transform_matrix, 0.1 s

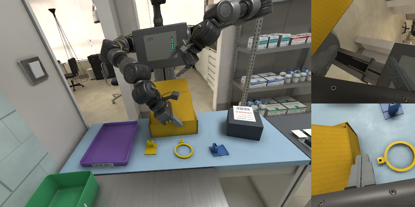R 659 46 85, -6 57 -82, 100 1 -7, 0. L 437 59 275, -45 -62 -65, -62 -31 72, 90. Base. Camera 1136 13 464, -87 -10 -49, -3 99 -14
right matrix: 0.035 0.998 -0.059 0.659 0.821 0.005 0.571 0.046 0.570 -0.068 -0.819 0.085; gripper: 0.000
left matrix: 0.648 -0.616 -0.448 0.437 -0.722 -0.309 -0.619 0.059 0.243 0.724 -0.645 0.275; gripper: 0.090
base: 0.000 0.000 0.000

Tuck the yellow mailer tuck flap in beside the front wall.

right matrix: 0.035 0.998 -0.059 0.660 0.821 0.005 0.571 0.046 0.570 -0.068 -0.819 0.085; gripper: 0.005
left matrix: 0.571 -0.593 -0.568 0.433 -0.774 -0.158 -0.613 0.043 0.273 0.790 -0.549 0.276
